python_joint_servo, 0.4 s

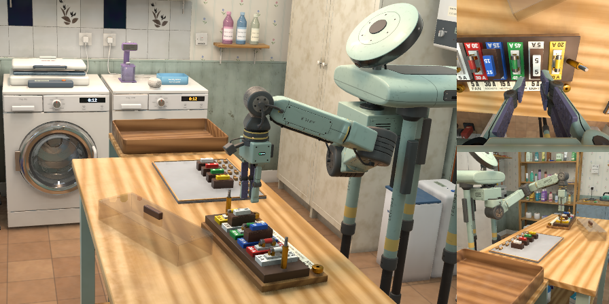R joints -79 112 74 82 70 108 -15, 661 298 141, 0 1 -100, 10 -100 -1, 27. Torso joints 604. Base. Camera 1213 1740 708, -30 -91 -28, -95 30 6
arm.servo_j([-1.384, 1.953, 1.292, 1.437, 1.222, 1.880, -0.256])
arm.gripper.move(0.027)
torso.move(0.604)
base.move(0.000, 0.000, 0.000)

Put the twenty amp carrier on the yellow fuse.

arm.servo_j([-1.364, 1.981, 1.235, 1.691, 1.109, 1.831, -0.531])
